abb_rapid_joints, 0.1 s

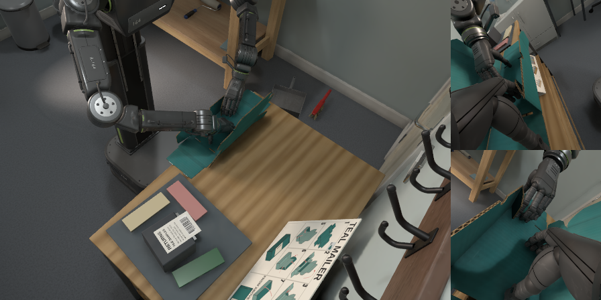R joints 53 32 -82 84 87 -44 -45, 476 -39 834, 0 2 -100, 10 99 2, 75, tips 12 -4 104, 18 83 105, 3 84 105, -10 83 102, -24 83 88. L joints 34 45 -63 107 63 -53 -22, 411 100 844, -4 4 -100, -32 95 5, 81, tips 13 11 103, 17 -89 104, 3 -90 105, -11 -90 102, -24 -88 86. Torso joints 799. Base. Camera 928 -659 1868, -31 47 -83, 77 64 7
T_ROB_R: MoveAbsJ [53.2,32.0,-82.0,83.6,87.1,-44.4,-45.2], vmax, fine, tool0;
T_ROB_R: g_MoveTo 75.3;
T_ROB_R: Set_thumb [12.2,-4.4,104.1];
T_ROB_R: Set_index [18.1,83.1,104.9];
T_ROB_R: Set_middle [3.5,83.8,105.1];
T_ROB_R: Set_ring [-10.4,83.5,101.9];
T_ROB_R: Set_little [-23.6,83.4,88.2];
T_ROB_L: MoveAbsJ [33.6,44.9,-62.8,106.7,63.0,-53.2,-21.9], vmax, fine, tool0;
T_ROB_L: g_MoveTo 80.6;
T_ROB_L: Set_thumb [12.7,10.7,103.2];
T_ROB_L: Set_index [17.2,-88.9,103.7];
T_ROB_L: Set_middle [3.2,-89.7,104.9];
T_ROB_L: Set_ring [-10.8,-90.0,102.3];
T_ROB_L: Set_little [-23.7,-88.1,85.6];
Set_torso [799.3];
Set_base [0.0,0.0,0.0];

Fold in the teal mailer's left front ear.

T_ROB_R: MoveAbsJ [53.1,31.1,-82.6,82.1,86.8,-44.9,-45.4], vmax, fine, tool0;
T_ROB_R: g_MoveTo 60.4;
T_ROB_R: Set_thumb [9.4,0.4,104.6];
T_ROB_R: Set_index [18.1,83.2,104.8];
T_ROB_R: Set_middle [3.5,77.1,107.1];
T_ROB_R: Set_ring [-10.3,83.9,101.9];
T_ROB_R: Set_little [-23.1,83.4,88.4];
T_ROB_L: MoveAbsJ [33.9,44.4,-63.1,106.3,64.2,-53.7,-22.7], vmax, fine, tool0;
T_ROB_L: Set_thumb [13.5,10.6,102.9];
T_ROB_L: Set_index [17.2,-84.5,105.1];
T_ROB_L: Set_middle [3.8,-89.6,104.7];
T_ROB_L: Set_ring [-10.8,-90.1,102.3];
T_ROB_L: Set_little [-24.5,-89.1,85.1];
Set_base [0.0,-0.1,0.0];
